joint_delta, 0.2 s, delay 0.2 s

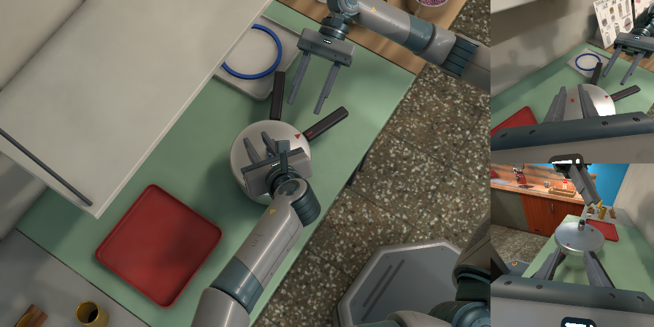R joints 43 26 -27 90 -77 90 -57, 595 -63 974, -20 88 -43, 98 22 -2, 55. L joints 107 49 -111 137 38 -53 -102, 603 110 1058, 68 -42 -60, -53 -85 0, 29. Torso joints 700. Base. Camera 263 538 2251, 25 -29 -92, -79 -61 -3

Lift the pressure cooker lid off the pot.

R638386432198544636294500 L579612448486625613328503 B500500500
